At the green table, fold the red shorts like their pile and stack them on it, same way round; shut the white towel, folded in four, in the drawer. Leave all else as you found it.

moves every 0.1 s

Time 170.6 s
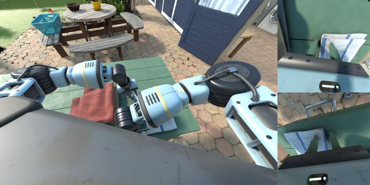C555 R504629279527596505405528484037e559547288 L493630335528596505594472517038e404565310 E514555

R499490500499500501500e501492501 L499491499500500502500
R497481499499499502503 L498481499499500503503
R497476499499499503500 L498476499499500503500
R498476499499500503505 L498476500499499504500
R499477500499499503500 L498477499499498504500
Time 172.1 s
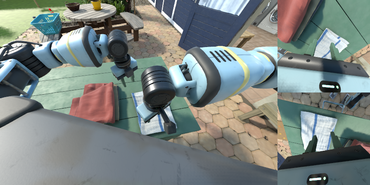C555 R517594286508600503419508442045e588529283 L488595333508600503578492562044e408547315 E514555

R530486516498487503500 L495485498498486503503
R532488516498488502500 L495488498498487503500
R532490517498489502500e531496482 L496490499498488503500
R531493517499490502500 L496492499498488503500
R530495516499490502500 L496493499498489503500
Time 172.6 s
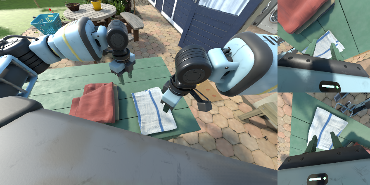C555 R535589295502600501434503425045e606528273 L485589332502600501560498580047e409544315 E514555

R529496515498491502500 L497495499499490502500
R526497513499493501500 L497497499499492502500
R515498508500496501500
R504499503500498500500 L499499500
L499500500500500500500
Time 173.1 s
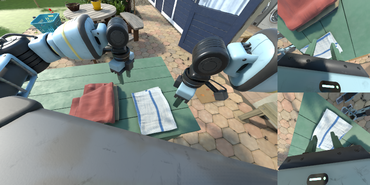C555 R543587300500600500441500419045e614529267 L484587332500600500553500585047e409543315 E514555

hold
hold
B495499503
B486497509
L500499498 B476494515
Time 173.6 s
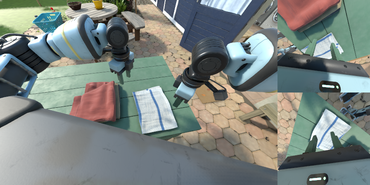C555 R543588299501600499441500419045e614529267 L484588332500600499553501585047e410543316 E514555

B467492521
B459490527
B452488532
B446486535
B441485538
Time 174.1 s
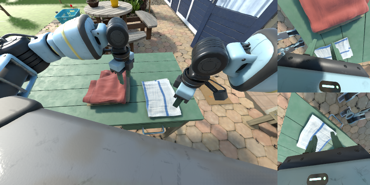C555 R543587300501600500441500419045e615529268 L484588332500600500553500585047e411543320 E514555

B438484540
B436483542
B436483543
B437484541
B439484540
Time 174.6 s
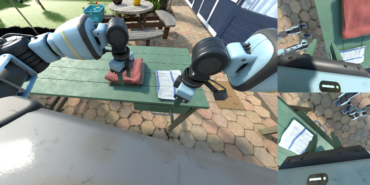C555 R543587300501600500441500419045e615529269 L484587332500600500553500585047e411543320 E514555

B443485538
B448487534
R501501501 B455489529
B462490525
B470492520
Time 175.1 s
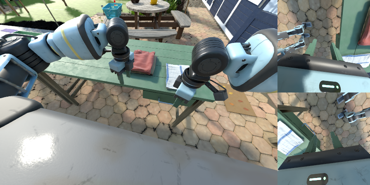C555 R544587300501600500441501419045e614529268 L484587332500600500553500585047e410543318 E514555

B479495514
B489498507
hold
hold
hold
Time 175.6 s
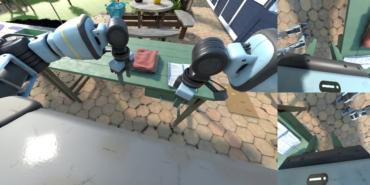C555 R543588300501600500441500419045e613529267 L484588332500600500553500585047e409543315 E514555

hold
hold
hold
hold
E499500
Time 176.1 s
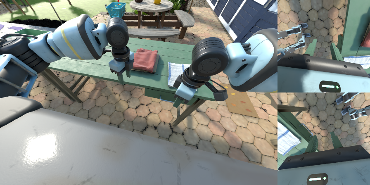C555 R543588300501600500441500419045e613529267 L484587332500600500553500585047e409543315 E514555

E484500
E456500
E428500
E415500
E424500
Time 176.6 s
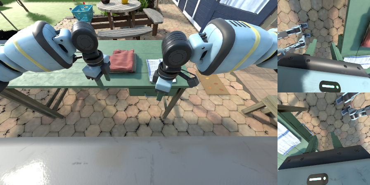C555 R522587309501600500467500406045e598529298 L456587323500600500526500597047e389543285 E497555

E451500
hold
hold
hold
hold
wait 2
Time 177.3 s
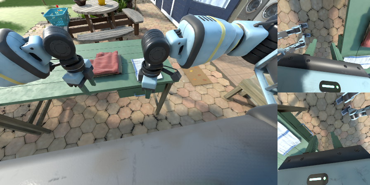C555 R512587311501600500479500402045e589529310 L445587317500600500514500599047e383543271 E490555

R501506503504499500500
R503513506508497500500
R504517507510496501500
R504517508511496501503
R504519509512496501500
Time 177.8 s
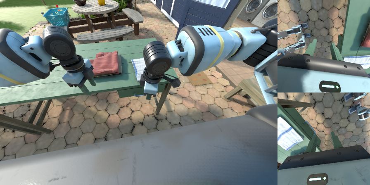C555 R513594314500599515484514402048e591532310 L445587317500600500514500599047e383543271 E490555

R504521509513496501500
R504523510514496501500
R503523511514496501500e500509500
R503524511515495501500
R502525511516494501500
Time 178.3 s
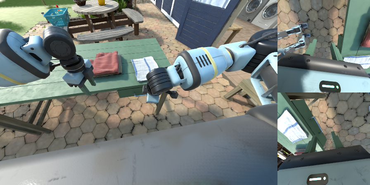C555 R515607321496591540491540409048e592538310 L445588317500600500514500599047e383543271 E490555

R502526511516495500500
R501526512517495501500
R500526512517494501500
R500527511517495501500e494522501
R499527512517496501500
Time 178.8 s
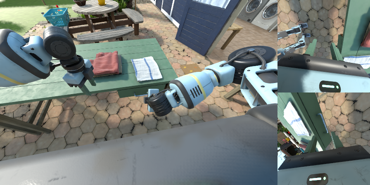C555 R516622327490574566499566425048e589550310 L445588317500600500514500599047e383543271 E490555

R498527512517497500500
R498526511517497500500
R498525511517498500500e494537492
R498525510516498501500e496540489
R498525510516498501500e497539486
